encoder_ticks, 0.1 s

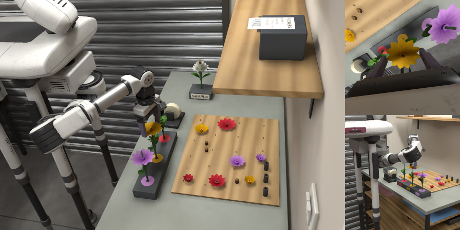R joints 87 105 -62 140 -59 95 -106, 502 -56 210, 0 0 -100, -27 -96 0, 86. Torso joints 635. Base. Camera 910 -976 997, -26 76 -60, 96 25 -10
3042,3242,1338,3642,1375,3131,838,86,635,0,0,2048

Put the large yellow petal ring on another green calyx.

3044,3237,1330,3648,1366,3128,838,84,635,0,0,2048
